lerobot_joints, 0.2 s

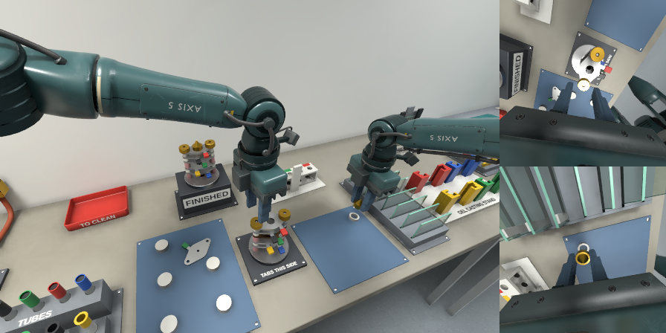R joints 101 39 -123 74 -73 68 -81, 550 -292 59, -1 1 -100, -94 -34 1, 25. L joints 109 9 -110 89 -70 74 -167, 444 -18 151, 0 0 -100, -88 -48 0, 36. Torso joints 367. Base. Head 0 37. Camera 117 -1 505, 80 0 -60, -1 -100 0
{"right_j1.pos": 100.7, "right_j2.pos": 39.3, "right_j3.pos": -122.7, "right_j4.pos": 73.9, "right_j5.pos": -73.2, "right_j6.pos": 68.4, "right_j7.pos": -80.8, "right_grip.pos": 23, "left_j1.pos": 109.5, "left_j2.pos": 8.5, "left_j3.pos": -110.4, "left_j4.pos": 88.7, "left_j5.pos": -69.7, "left_j6.pos": 73.9, "left_j7.pos": -167.4, "left_grip.pos": 33, "t1.pos": 367.0, "forward.pos": 0.0, "left.pos": 0.0, "turn_left.pos": 0.0, "pan.pos": -0.3, "tilt.pos": 37.0}

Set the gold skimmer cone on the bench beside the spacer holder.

{"right_j1.pos": 99.8, "right_j2.pos": 39.2, "right_j3.pos": -122.7, "right_j4.pos": 74.0, "right_j5.pos": -73.8, "right_j6.pos": 67.3, "right_j7.pos": -80.6, "right_grip.pos": 20, "left_j1.pos": 109.4, "left_j2.pos": 8.5, "left_j3.pos": -110.4, "left_j4.pos": 88.6, "left_j5.pos": -69.7, "left_j6.pos": 73.9, "left_j7.pos": -167.4, "left_grip.pos": 33, "t1.pos": 367.1, "forward.pos": 0.0, "left.pos": -0.2, "turn_left.pos": 0.0, "pan.pos": -0.3, "tilt.pos": 37.0}
